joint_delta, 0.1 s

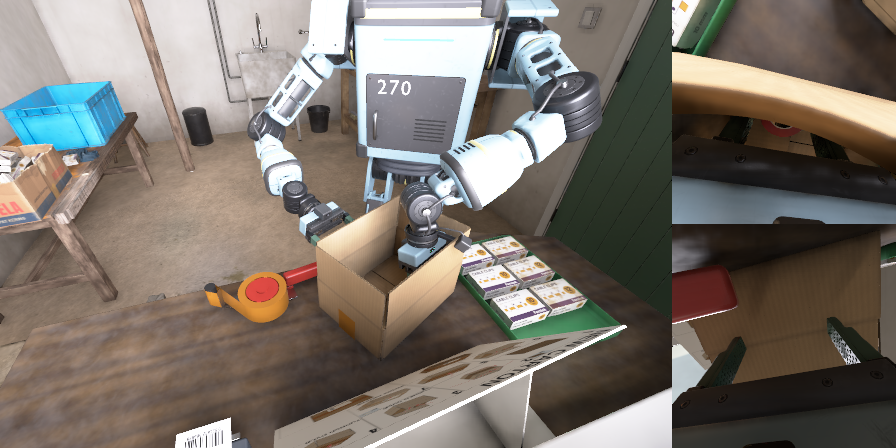R joints 34 41 -57 95 135 -16 85, 461 -81 91, 48 85 -21, -87 49 1, 100. L joints 94 13 -119 77 79 -66 131, 498 115 42, 10 18 -98, 87 -49 0, 62. Torso joints 503. Base. Camera 1029 84 586, -76 -26 -59, -31 95 -2

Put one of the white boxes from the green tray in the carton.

L518510509521507484502500 B500500500
